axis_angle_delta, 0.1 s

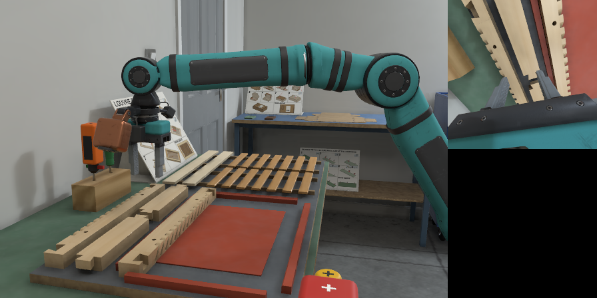R 924 55 131, 0 0 -100, -96 29 0, 56. Camera 662 1038 387, 8 -98 -20, -100 -8 0

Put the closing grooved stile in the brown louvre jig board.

position: 4.4 4.1 -3.1; rotation: 0.10 -0.01 1.00 5.0
